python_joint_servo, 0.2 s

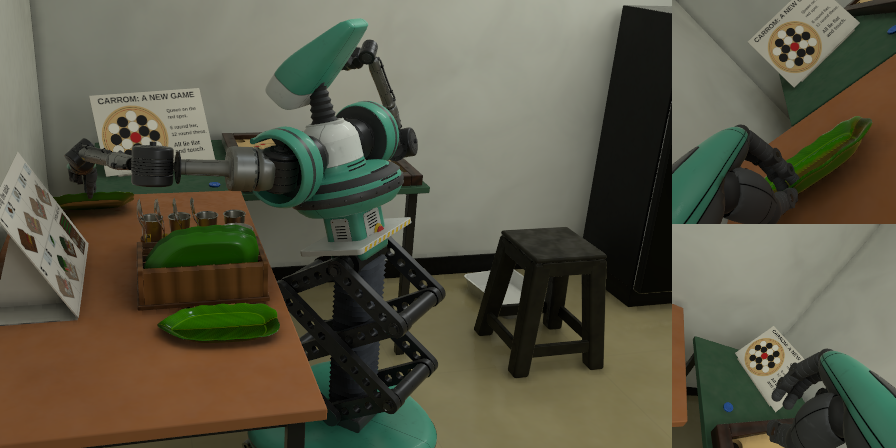R joints 26 66 61 139 91 -98 25, 366 -329 355, 46 7 -89, 87 16 46, 18, tips 15 30 125, 24 63 125, 6 63 125, -10 41 66, -22 39 60. L joints 114 52 -107 70 131 -37 -43, 719 258 89, 20 -16 -97, -73 63 -26, 0, tips 15 -39 124, 24 -52 126, 7 -52 125, -10 -40 59, -21 -40 53. Torso joints 131. Base. Camera -925 1646 816, 48 -80 -36, -85 -52 4
right.servo_j([0.450, 1.155, 1.058, 2.424, 1.594, -1.715, 0.429])
right.gripper.move(0.018)
right.move_thumb(0.015, 0.030, 0.125)
right.move_index(0.024, 0.063, 0.125)
right.move_middle(0.006, 0.063, 0.125)
right.move_ring(-0.010, 0.041, 0.066)
right.move_little(-0.022, 0.039, 0.060)
left.servo_j([1.995, 0.899, -1.869, 1.214, 2.283, -0.638, -0.746])
left.gripper.move(0.000)
left.move_thumb(0.015, -0.039, 0.124)
left.move_index(0.024, -0.052, 0.126)
left.move_middle(0.007, -0.052, 0.125)
left.move_ring(-0.010, -0.040, 0.059)
left.move_little(-0.021, -0.040, 0.053)
torso.move(0.131)
base.move(0.000, 0.000, 0.000)

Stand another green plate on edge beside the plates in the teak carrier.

right.servo_j([0.449, 1.153, 1.058, 2.425, 1.593, -1.716, 0.429])
right.move_thumb(0.015, 0.029, 0.124)
left.servo_j([2.101, 0.901, -1.900, 1.226, 2.274, -0.699, -0.684])
left.move_thumb(0.017, -0.051, 0.118)
left.move_index(0.022, -0.044, 0.123)
left.move_middle(0.006, -0.046, 0.122)
left.move_ring(-0.010, -0.041, 0.058)
left.move_little(-0.021, -0.040, 0.052)
